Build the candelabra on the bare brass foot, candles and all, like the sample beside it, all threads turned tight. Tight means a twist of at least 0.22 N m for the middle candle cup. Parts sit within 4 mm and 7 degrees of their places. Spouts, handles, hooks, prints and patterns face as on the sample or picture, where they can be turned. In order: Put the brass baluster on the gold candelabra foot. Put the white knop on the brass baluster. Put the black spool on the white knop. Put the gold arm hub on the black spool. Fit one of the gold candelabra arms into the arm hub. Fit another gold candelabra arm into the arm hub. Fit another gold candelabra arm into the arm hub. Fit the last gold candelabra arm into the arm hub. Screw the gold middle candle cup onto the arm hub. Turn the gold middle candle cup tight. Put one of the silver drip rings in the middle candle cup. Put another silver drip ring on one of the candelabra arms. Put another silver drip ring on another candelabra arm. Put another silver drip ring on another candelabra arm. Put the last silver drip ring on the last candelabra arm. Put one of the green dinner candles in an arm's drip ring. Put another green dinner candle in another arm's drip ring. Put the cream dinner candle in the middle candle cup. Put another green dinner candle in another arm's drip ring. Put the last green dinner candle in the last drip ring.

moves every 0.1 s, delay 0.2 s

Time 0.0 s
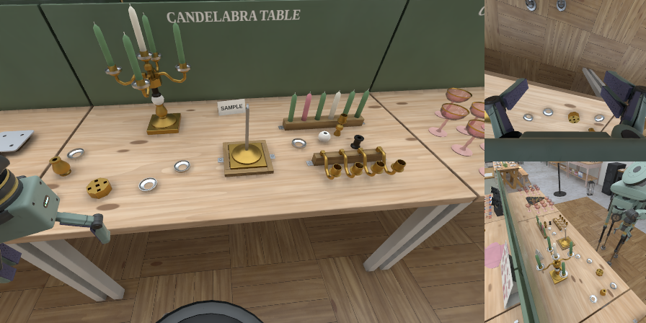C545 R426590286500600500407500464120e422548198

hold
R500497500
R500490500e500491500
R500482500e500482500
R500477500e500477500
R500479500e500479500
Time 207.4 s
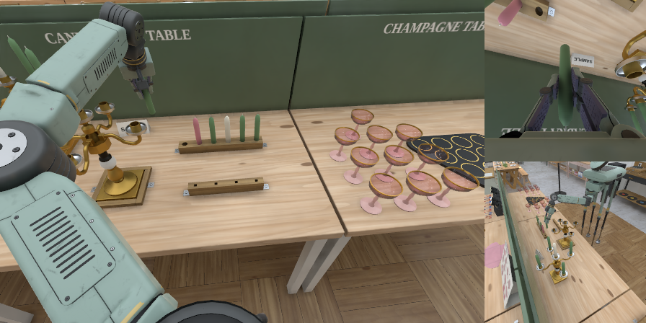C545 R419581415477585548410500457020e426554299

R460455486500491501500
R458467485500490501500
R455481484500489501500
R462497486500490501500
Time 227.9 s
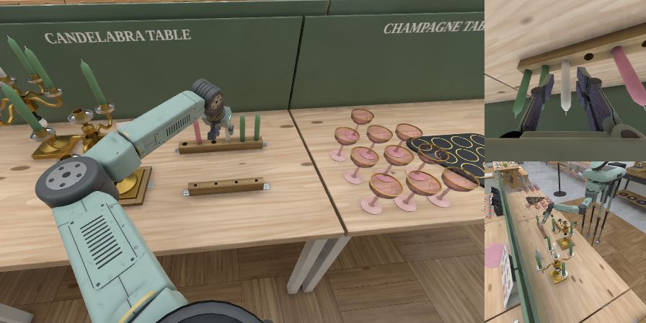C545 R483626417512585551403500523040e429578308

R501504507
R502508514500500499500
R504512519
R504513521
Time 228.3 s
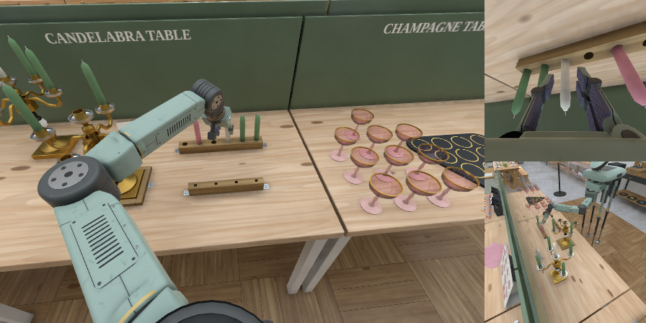C545 R483627419512585552403500523040e430578308

R504511519
R503508514
R501504508
R500502503
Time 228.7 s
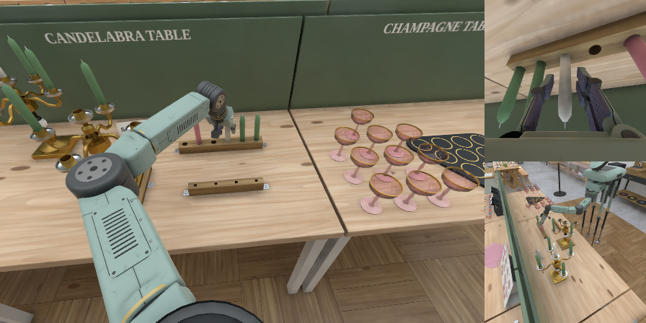C545 R485631426512585551403501523040e436581314

hold
hold
R500500499500500500460
hold
R500500500
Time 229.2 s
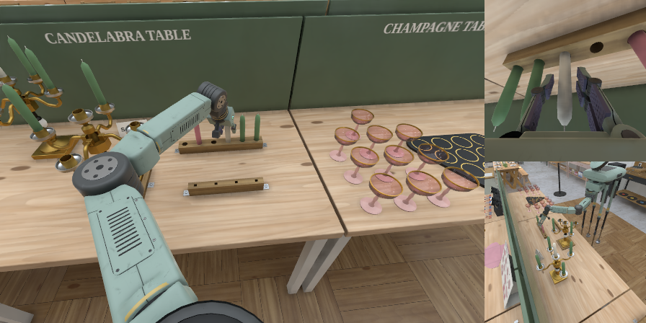C545 R485632428512585552403500523040e437582315

hold
hold
hold
hold
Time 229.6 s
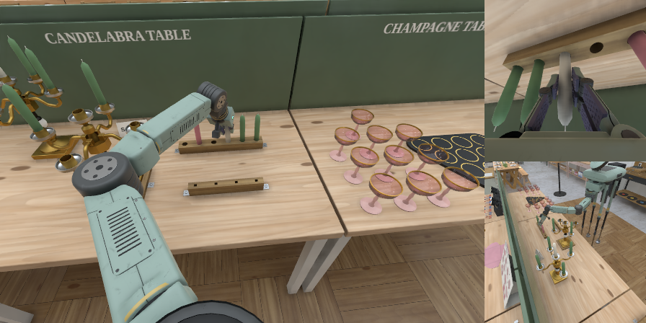C545 R485632428512585552403500523021e437582315

hold
R500498500
R500490500
R500481500
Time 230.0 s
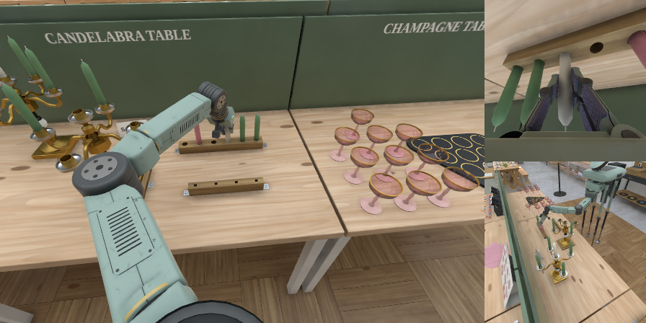C545 R485632428512585552403500523020e437582315

R500473500
R498468499
R490461494500498500500
R480454488500496500500
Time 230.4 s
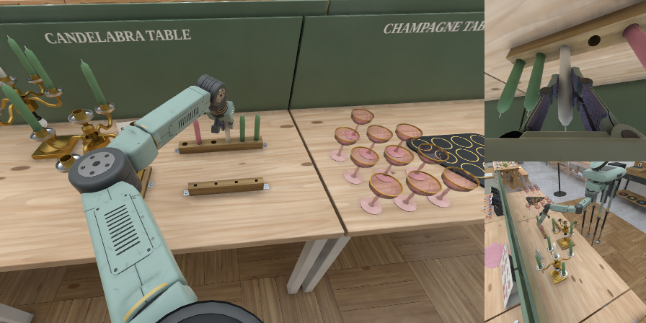C545 R485625428512585552403500523020e437578315

R469452482500494500500
R462453478500492500500
R458456476500491500500e479480475
R456457474499491500500
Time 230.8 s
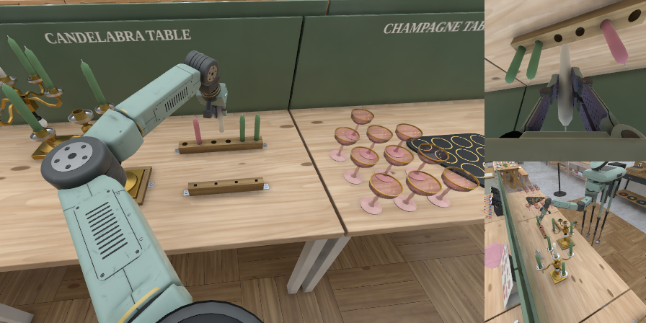C545 R477608423510585552402500518020e433569310

R456458474499490500500
R457458475500490500500
R457457475500490500500
R457456475499490500500
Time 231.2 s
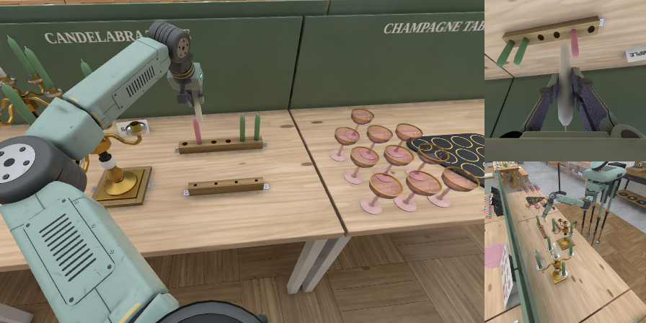C545 R459589413502585553400500504020e424560299

R459456476499490500500
R459456476500489500500
R457456475500489500500
R455457474500489501500e498483482
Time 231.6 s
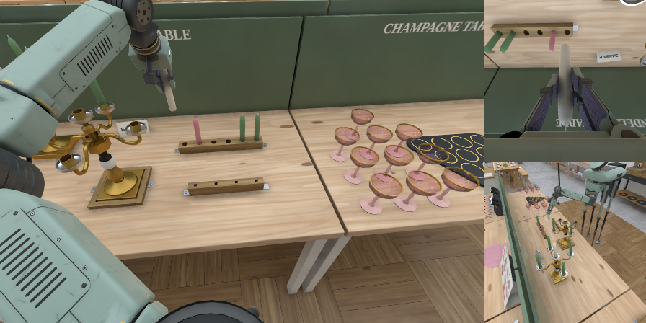C545 R442571402495585553401500490020e420550289

R454462473500489501500e496494487
R451466472500488500500e496494486
R449472470500488500500e496491482
R447478469500488501500
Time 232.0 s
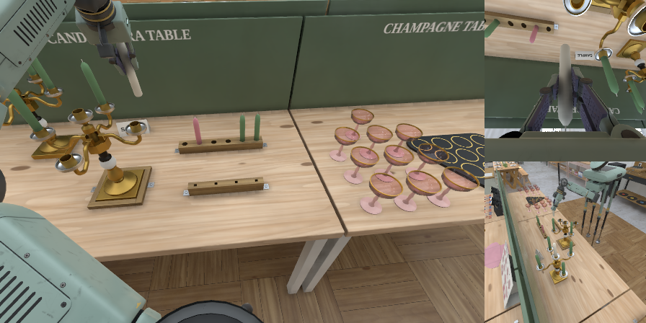C545 R423553391486585552403500474020e419544281

R448488469500489501500
R453499472500490500500
R467510481500493500500
R483516490499496500500
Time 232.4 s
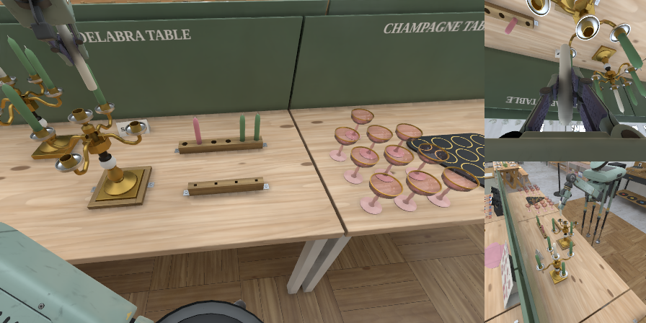C545 R402544379478585549409500459020e417541273

R495512497
R499505499
hold
hold
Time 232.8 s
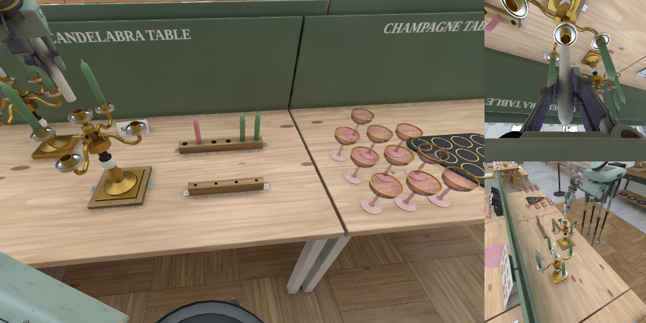C545 R393548373475585547412500452020e414543268

hold
R500502501
R500504500
R500506500
R500506500
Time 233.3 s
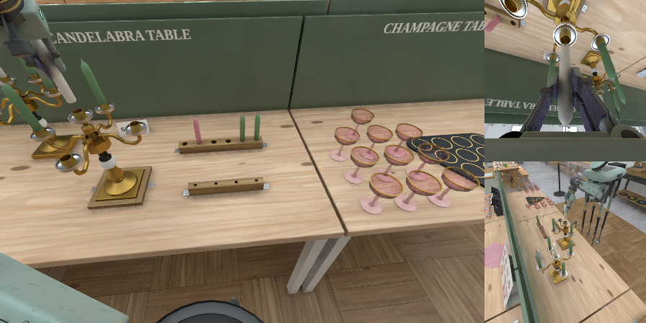C545 R393549373475585546412500453020e414543268

R500506500
R500505500
R500505500
R501506500
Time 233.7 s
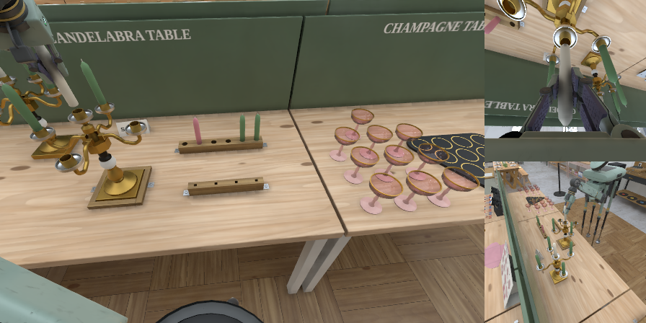C545 R393552373475585546412500453020e413545267

R500506500
R500506500
R500506500
R500506500
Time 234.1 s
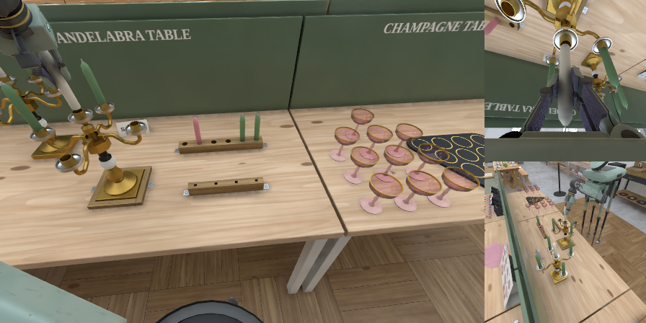C545 R393554373475585546412500453020e412546266

R499506500
R499505500
R500505500
R501506500
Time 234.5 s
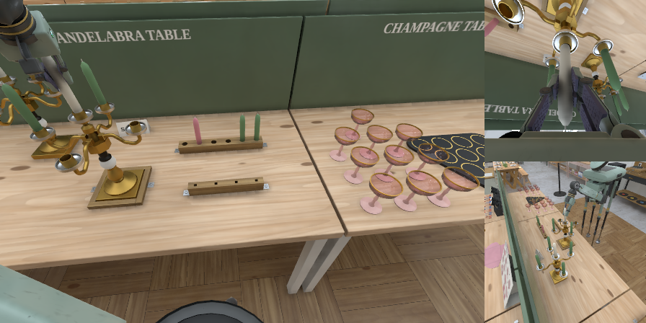C545 R393556373475585546412500453020e411547266

R500508500
R500509501
R500510501
R500511501
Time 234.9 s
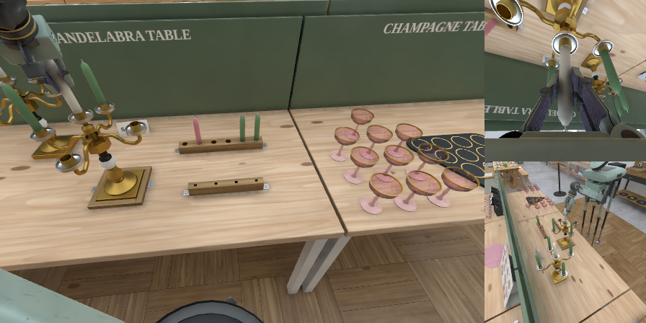C545 R393558373474585547412500453020e411548265

R500511501
R500510501
R500510501
R500509501
